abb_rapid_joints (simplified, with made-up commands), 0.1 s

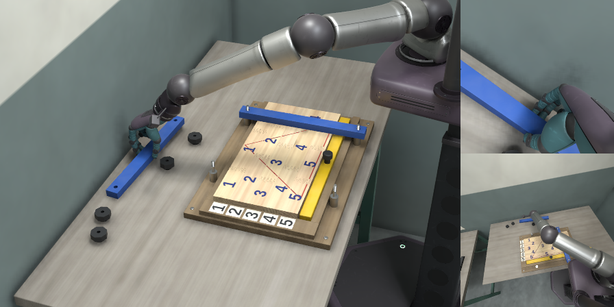R joints -58 84 -45 48 33 28 29, 645 442 19, 0 0 -100, 99 12 0, 29, tips 17 22 125, 21 66 127, 3 65 125, -10 40 66, -21 39 59. Torso joints 785. Base. Camera -345 1691 1148, 41 -70 -59, -87 -49 -2
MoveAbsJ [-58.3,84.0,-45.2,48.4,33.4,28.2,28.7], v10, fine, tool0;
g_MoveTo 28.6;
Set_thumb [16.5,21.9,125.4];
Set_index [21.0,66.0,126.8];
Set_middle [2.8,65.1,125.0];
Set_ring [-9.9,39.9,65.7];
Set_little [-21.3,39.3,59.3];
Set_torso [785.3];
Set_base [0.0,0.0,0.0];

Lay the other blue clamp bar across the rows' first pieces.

MoveAbsJ [-59.9,77.5,-46.5,52.6,34.5,30.9,24.9], v300, fine, tool0;
g_MoveTo 13.8;
Set_thumb [17.0,40.7,121.1];
Set_index [20.6,55.5,124.1];
Set_middle [3.7,54.4,120.4];
Set_ring [-10.0,40.1,65.8];
Set_little [-21.1,39.6,59.5];
